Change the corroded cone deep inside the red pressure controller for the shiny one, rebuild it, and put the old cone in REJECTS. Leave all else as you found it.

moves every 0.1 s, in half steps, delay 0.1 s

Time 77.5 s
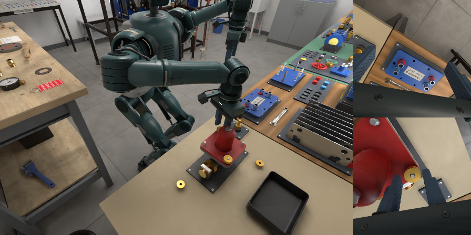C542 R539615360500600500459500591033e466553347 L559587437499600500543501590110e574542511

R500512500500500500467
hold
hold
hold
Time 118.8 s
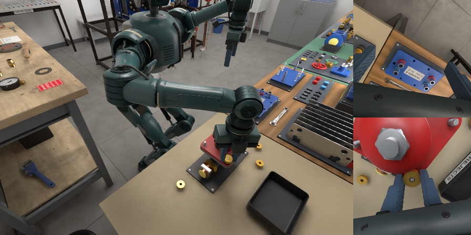C542 R539616329500600500599500512026e466562346 L559587437499600500543501590110e574542511

R500498500498374499500
R500498500498374499500e498502499
R500498500500402500500
R500498500499448502500
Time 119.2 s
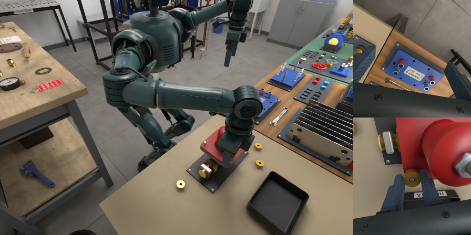C542 R539616329500600500553500585026e466563345 L559587437499600500543501590110e574542511

hold
hold
hold
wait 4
R500498500498500499510
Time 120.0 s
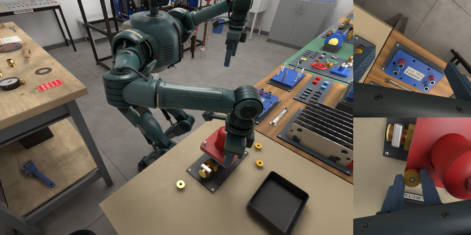C542 R539616329500600500532500595026e466563345 L559587437499600500543501590110e574542511

R500498500498500499508
R500498500500500500500
hold
R500500500500526500500
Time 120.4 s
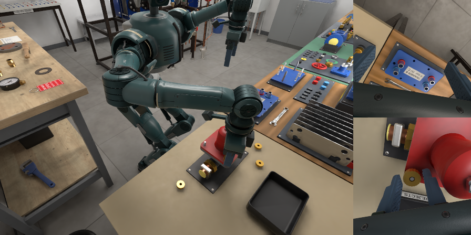C542 R539616329500600500532500595034e466563345 L559587437499600500543501590110e574542511

R500502500500574500500
R500502500502610501500e499494502
R500500500502624501500
R500498500500624500500
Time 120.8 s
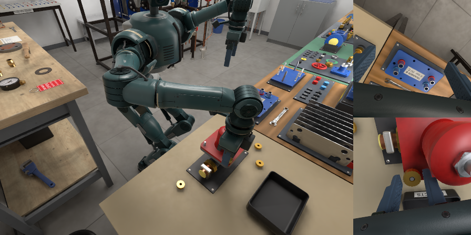C542 R539616329500600500570500571034e466563345 L559587437499600500543501590110e574542511

R500500500501626498500
R500500500501626498500e497492501
R500500500501626498500
R500498500500624500500
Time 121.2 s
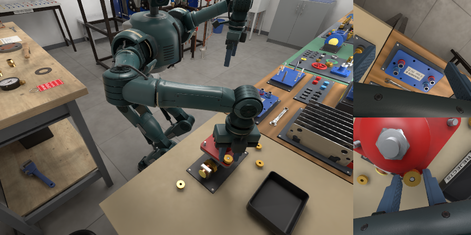C542 R539616329500600500599500489034e466562346 L559587437499600500543501590110e574542511

R498500499502626501500
R500500500503626499500
R500502500501626498500e497494501
R500502500500626500500
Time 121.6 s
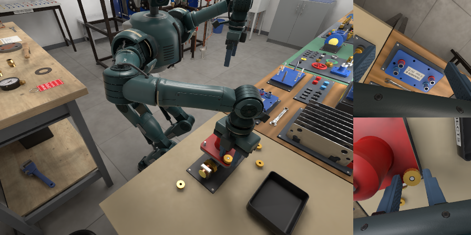C542 R539616329500600500554500416034e466561346 L559587437499600500543501590110e574542511

R500500500502624501500
R500500500503624499500e499492502
R500500500501626498500
R500498500500626500500
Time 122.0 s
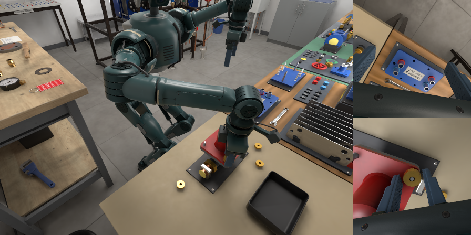C542 R539616329500600500457500410034e466559346 L559587437499600500543501590110e574543511

R500500500500626500500
R500500500500626500500e499492502
R500500500502624501500
R500500500503626499500
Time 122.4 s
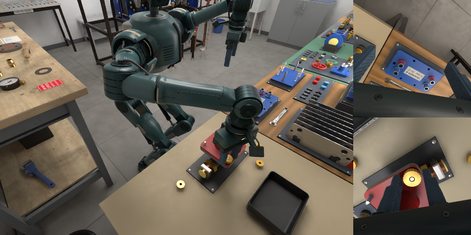C542 R539616329500600499402500478034e466558346 L559587437499600500543501590110e574542511

R500500500501624498500
R500500500500598500466e501490503
R502500501500550500500
hold
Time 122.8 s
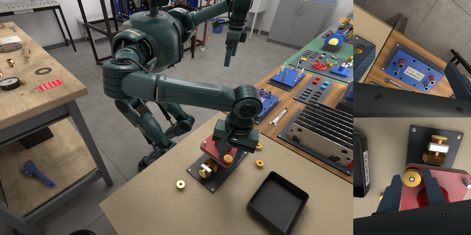C542 R539616329500600499412500548032e466557347 L559587437499600500543501590110e574542511

R500500500
hold
hold
R500500500500474500500
R500500500500426500500
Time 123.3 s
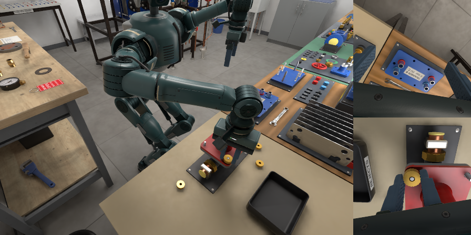C542 R539616329500600499415500553025e466557347 L559587437499600500543501590110e574542511

R500500500500388500500
R500500500499376502500
R500500500497374501500e500502500
R500500500498374499500
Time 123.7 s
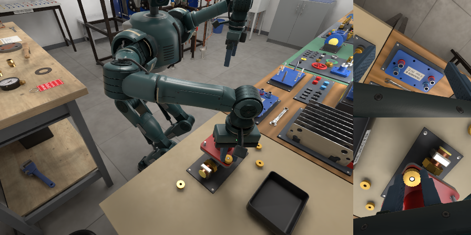C542 R539616329500600500401500489025e466559346 L559587437499600500543501590110e574542511

R500500500497374501500
R500500500499374502500
R500500500499374502500e500502500
R500500500498374499500
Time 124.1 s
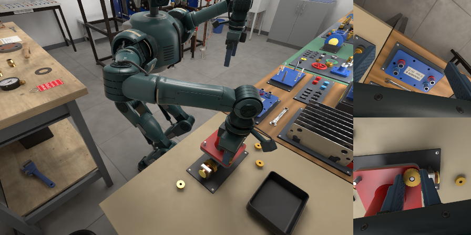C542 R539616329500600500447500415025e466560346 L559587437499600500543501590110e574543511

R500500500498374499500
R500500500497374501500
R500500500497374501500e500500500
R500500500498374499500
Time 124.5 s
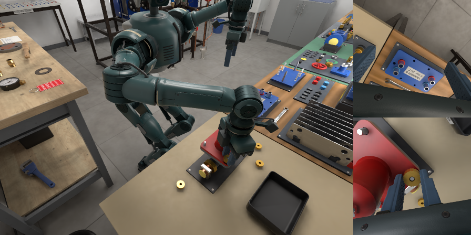C542 R539616329500600500533500406025e466561346 L559587437499600500543501590110e574542511

R500500500498376499500
R500500500498376499500
R500498500500374500500
R500498500500374500500e500500500
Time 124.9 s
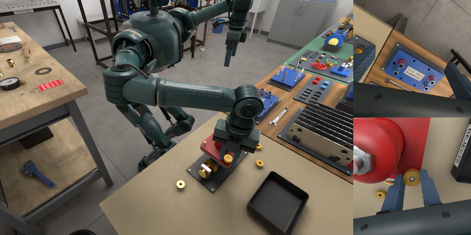C542 R539616329500600500595500468025e466562346 L559587437499600500543501590110e574542511

R500498500498376499500
R500498500498376499500
R500498500500374500500
R500498500499374502500e502500501
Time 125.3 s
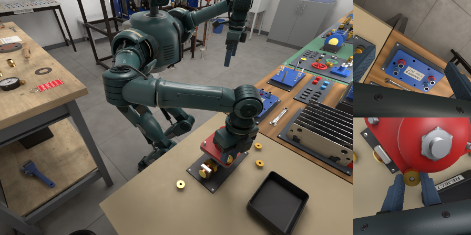C542 R539616329500600500584500554025e466562345 L559587437499600500543501590110e574542511

R500498500497400501500
R500500500498448499500
hold
hold
